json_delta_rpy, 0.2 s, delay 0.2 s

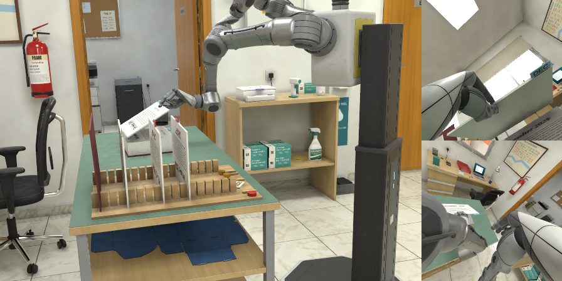R 558 76 1283, 0 0 -100, 100 0 0, 104, tips 9 -10 133, 25 112 135, 7 113 135, -11 113 131. L 774 259 1029, 54 69 -49, -30 -38 -87, 0, tips 17 -44 134, 18 -58 135, 7 -48 68, -11 -47 61. Base. Camera -583 1764 1333, 57 -79 -23, -81 -58 -3

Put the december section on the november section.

{"right": {"position": {"x": -0.1, "y": -0.5, "z": 0.1}}, "left": {"position": {"x": -2.4, "y": -2.7, "z": -24.1}, "rotation": {"roll": 1.4, "pitch": -0.9, "yaw": 0.0}}}
